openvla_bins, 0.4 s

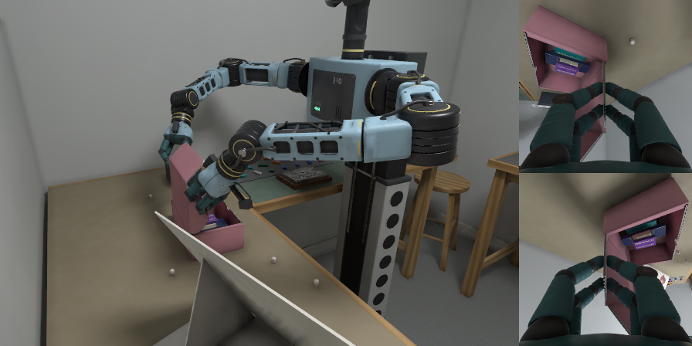R -252 -19 988, -7 95 -31, 100 6 -5, 0, tips 18 -6 130, 19 6 130, -19 6 130, -19 -6 130. L -138 69 768, -55 58 60, -57 27 -78, 0, tips 19 4 130, 19 -8 131, -19 -7 131, -19 5 130. Base. Camera 521, 1 -93 -37

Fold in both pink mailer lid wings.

143 132 119 123 237 170 0 129 128 128 128 129 129 128 128 128 128 128 128 131 121 145 132 16 86 0 128 128 128 128 128 128 128 128 128 128 129 129 128 128 128
